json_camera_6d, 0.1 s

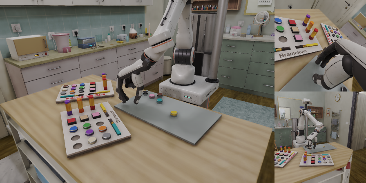R -31 34 833, 3 92 40, -90 -15 41, 33, tips 21 39 176, 34 94 178, 9 94 178, -14 57 94, -30 55 85. Base. Camera 421, -3 -91 -40
{"arm": {"position": [-0.031, 0.034, 0.833], "rotation": [-0.437, 0.370, -0.820, -0.899, -0.151, 0.411], "gripper": 0.033, "thumb": [0.021, 0.039, 0.176], "index": [0.034, 0.094, 0.178], "middle": [0.009, 0.094, 0.178], "ring": [-0.014, 0.057, 0.094], "little": [-0.030, 0.055, 0.085]}, "base": [0.000, 0.000, 0.000]}

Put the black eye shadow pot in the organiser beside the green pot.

{"arm": {"position": [-0.007, 0.016, 0.872], "rotation": [-0.429, 0.382, -0.819, -0.903, -0.154, 0.401], "gripper": 0.033, "thumb": [0.021, 0.039, 0.176], "index": [0.034, 0.093, 0.178], "middle": [0.009, 0.094, 0.178], "ring": [-0.014, 0.057, 0.093], "little": [-0.030, 0.055, 0.085]}, "base": [0.000, 0.000, 0.000]}
